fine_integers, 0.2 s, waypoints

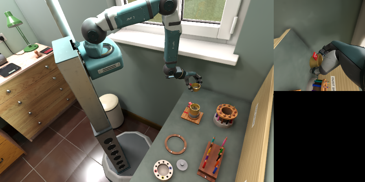R 544 -195 119, 22 -50 -84, 97 19 14, 49, tips 15 10 125, 21 74 125, 4 74 126. Base. Camera -44 -743 850, 23 69 -69, 89 -44 -13
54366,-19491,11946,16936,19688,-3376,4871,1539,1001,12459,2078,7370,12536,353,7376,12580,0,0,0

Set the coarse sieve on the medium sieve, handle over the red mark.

50947,-23401,13338,17919,18914,-3721,3418,1563,2557,12339,2032,6494,12441,381,6801,12456,17,0,4
